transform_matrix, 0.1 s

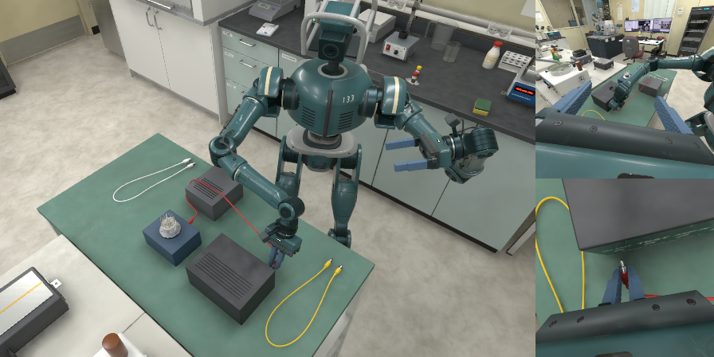R 583 -114 49, 33 -17 -93, -49 -87 -1, 13. L 462 171 439, 12 -96 -24, -96 -6 -27, 110. Base. Camera 1221 -43 1085, -69 -10 -71, -16 99 1
right matrix: 0.809 -0.490 0.326 0.583 -0.459 -0.872 -0.171 -0.114 0.368 -0.012 -0.930 0.049; gripper: 0.013
left matrix: -0.244 -0.962 0.124 0.462 -0.259 -0.058 -0.964 0.171 0.934 -0.268 -0.235 0.439; gripper: 0.110
base: 0.000 0.000 0.000

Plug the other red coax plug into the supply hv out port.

right matrix: 0.842 -0.491 0.221 0.588 -0.480 -0.871 -0.105 -0.115 0.244 -0.017 -0.970 0.049; gripper: 0.000
left matrix: -0.244 -0.962 0.123 0.463 -0.259 -0.058 -0.964 0.171 0.935 -0.267 -0.235 0.439
base: 0.000 0.000 0.001
